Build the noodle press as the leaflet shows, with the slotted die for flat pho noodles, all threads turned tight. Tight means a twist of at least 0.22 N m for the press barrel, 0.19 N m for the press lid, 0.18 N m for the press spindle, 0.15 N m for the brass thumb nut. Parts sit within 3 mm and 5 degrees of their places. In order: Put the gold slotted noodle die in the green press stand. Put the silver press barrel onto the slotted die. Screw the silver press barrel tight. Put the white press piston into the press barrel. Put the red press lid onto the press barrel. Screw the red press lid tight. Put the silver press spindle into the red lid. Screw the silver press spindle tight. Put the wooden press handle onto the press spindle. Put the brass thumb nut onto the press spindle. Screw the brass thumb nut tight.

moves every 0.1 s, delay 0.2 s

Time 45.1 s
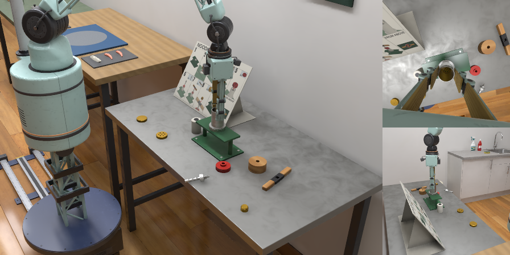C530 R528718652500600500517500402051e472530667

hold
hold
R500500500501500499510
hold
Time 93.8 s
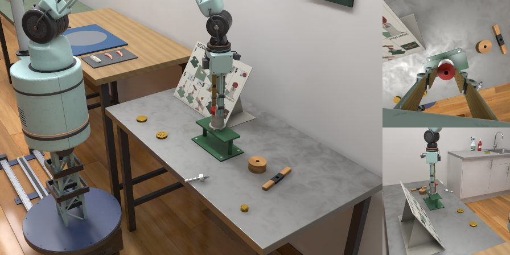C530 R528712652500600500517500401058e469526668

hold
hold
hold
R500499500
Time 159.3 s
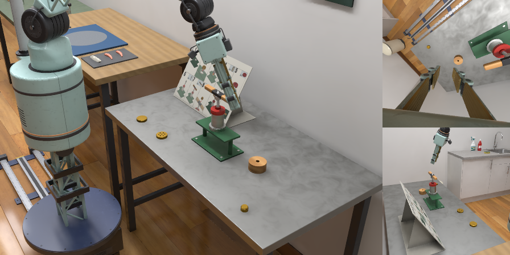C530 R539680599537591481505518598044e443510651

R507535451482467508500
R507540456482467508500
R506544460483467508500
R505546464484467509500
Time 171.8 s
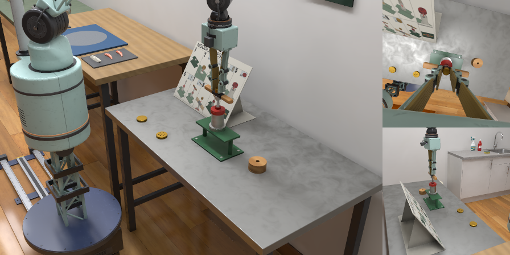C530 R528689652500600499562499421027e455513672

R500500500500541500510
R500500500500528500500
R500500500500513500500
R500500500500504500500
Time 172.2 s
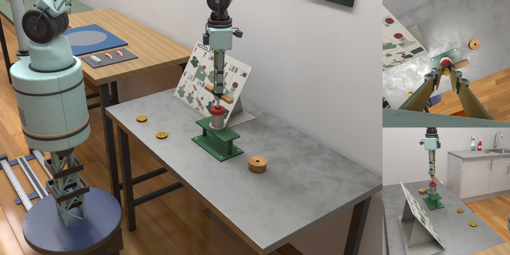C530 R528689652500600499500499400033e455513672

hold
hold
hold
hold
R500500500500482500500
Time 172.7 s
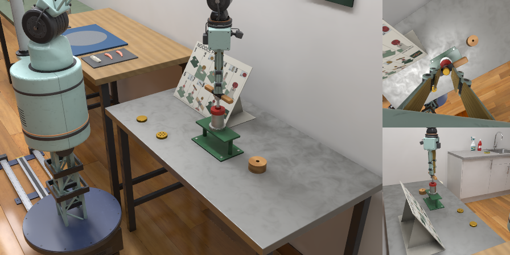C530 R528689652500600499494499400037e455513672

R500500500500465500500
R500500500500457500500
R500500500500457500500
R500500500500458500500
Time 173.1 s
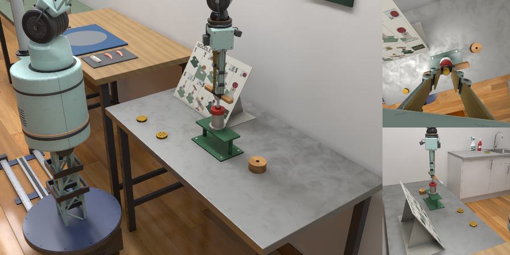C530 R528689652500600500525499403037e455513672

R500500500500457500500
R500500500500457500500
R500500500499457500500
R500500500499458500500
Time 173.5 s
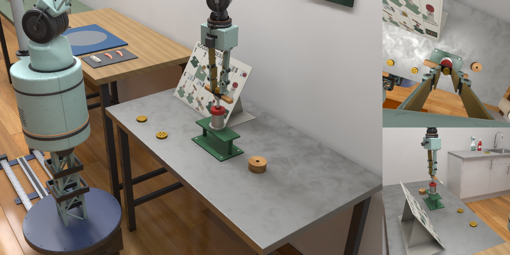C530 R528689652501600500577499436037e455513671

R500500501500458501500
R500500500500457501500
R500500500500457500500
R500500500500457500500
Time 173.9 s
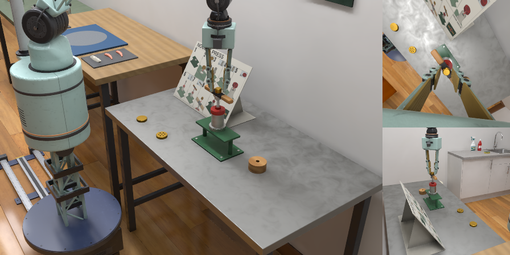C530 R528689652500600500600500492037e455513672

R500500500500458500500
R500501500500458500500
R499500500500457500500
R500499500499457500500
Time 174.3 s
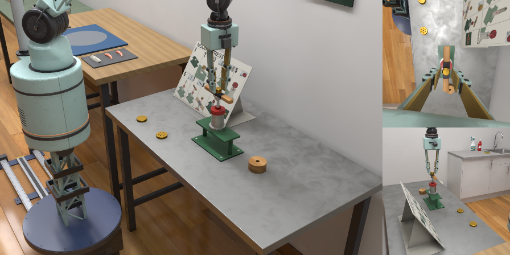C530 R528689652500600500586500551037e455513672

R501500500499457501500
R500500500500458501500
R500500499500458500500
R500500500500457500500
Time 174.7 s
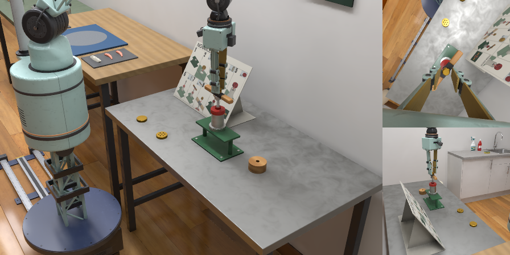C530 R528689652500600499540501592037e455513672

R500500501500457500500
R500501500500457500500
R499500499500458500500
R500499500500458500500
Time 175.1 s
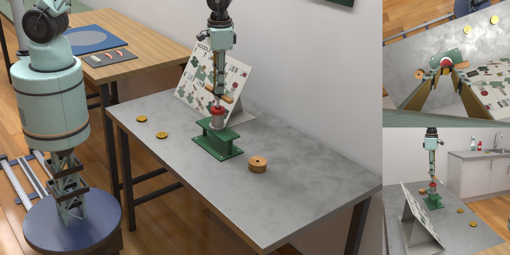C530 R528689652500600500480500598037e455513672

R501500500499457500500
R500500500499457500500
R500500500500457501500
R500500500500457501500
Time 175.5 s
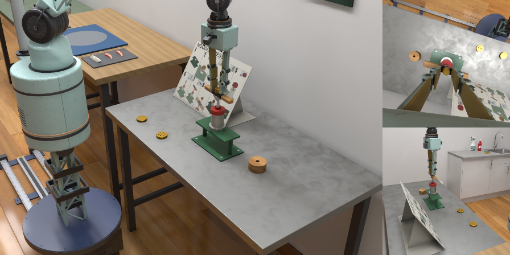C530 R528689652501600499427501568037e455513671

R500501500500457500500
R499500501500458500500
R500499500500458500500
R501500500500457500500
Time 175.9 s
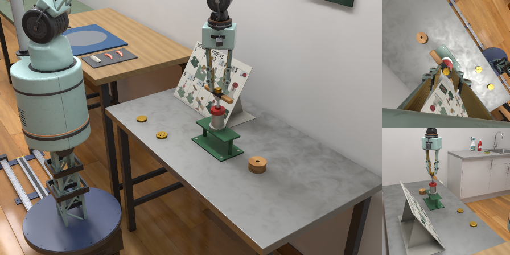C530 R528689652500600500401500513037e455513671

R500500500500457500500
R500500500500457500500
R500500500500457500500
R500500500500458500500
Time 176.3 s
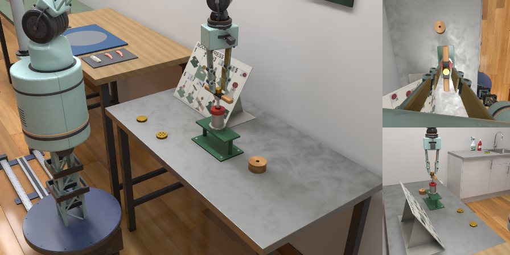C530 R528689652500600500412500453037e455513671

R500500500499460500475
R500500500499472500500
R500500500500487500500
R500500500500496500500
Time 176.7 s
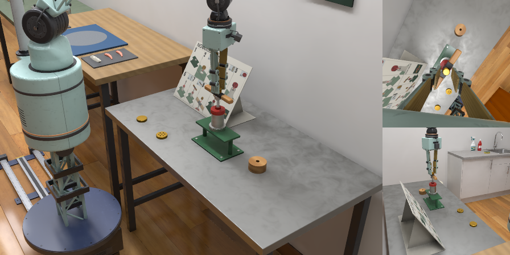C530 R528689652500600500447500415037e455513672

hold
R500500500
hold
hold
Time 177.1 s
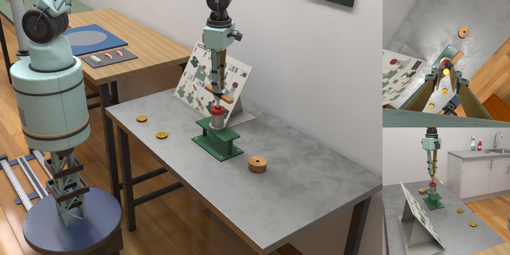C530 R528689652501600499458500409027e455513672

hold
R500500500500518500500
R500500500500535500500
R500500500500543500500
R500500500500542500500
R500500500500542500500
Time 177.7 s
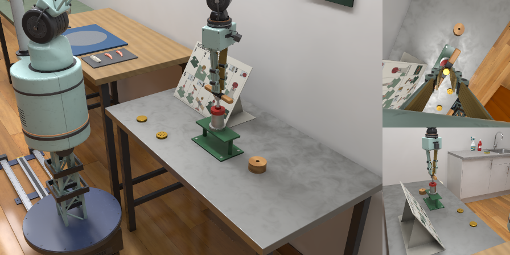C530 R528689652500600499437500422027e455513672

R500500500500543500500
R500500500500543499500
R500500500500543499500
R500500500500543499500
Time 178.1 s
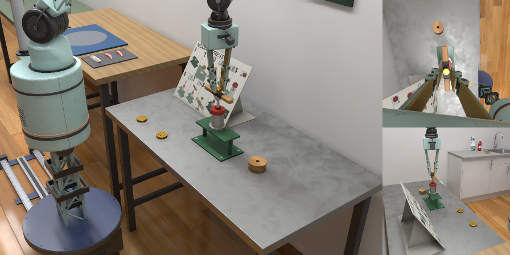C530 R528689652500600499404500472027e455513672

R500500500500543499500
R500500500500542499500
R500500499500542499500
R500500500500543499500
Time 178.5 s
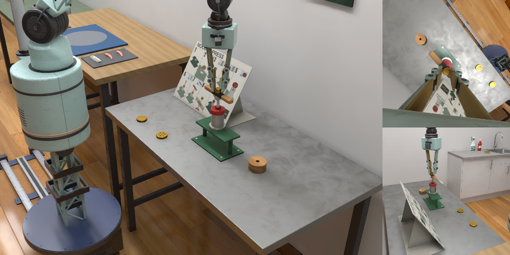C530 R528689652500600499403500526027e455513672

R499500500500543499500
R499500500500543500500
R499500500500543500500
R499500500500542500500
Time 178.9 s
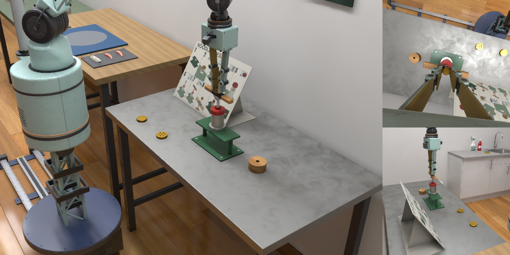C530 R528689652500600499442501582027e455513672

R499500500500542500500
R499500500500543500500
R499500500500543500500
R499500500501543500500
